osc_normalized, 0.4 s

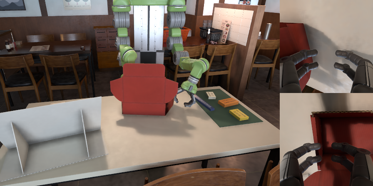R 562 -113 75, 9 -3 -100, 3 100 -2, 24, tips 18 -20 130, 18 20 130, -18 20 131, -18 -20 131. L 573 200 34, 14 -40 -91, 11 92 -38, 41, tips 18 28 131, 18 -28 131, -18 -28 131, -18 28 131. Base. Camera 1633 6 622, -90 -4 -44, -4 100 -1

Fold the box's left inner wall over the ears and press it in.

[0.000, 0.000, 0.000, 0.000, 0.000, 0.000, 0.54, 0.006, 0.006, 0.000, 0.000, 0.000, 0.000, 0.000, 0.000, 0.000, 0.000, 0.000, 0.000, -0.020, -0.461, 0.209, -0.027, 0.004, -0.001, 0.36, 0.000, 0.000, 0.000, 0.000, 0.000, 0.000, 0.000, 0.000, 0.000, 0.000, 0.000, 0.000, 0.000, 0.000, 0.000]
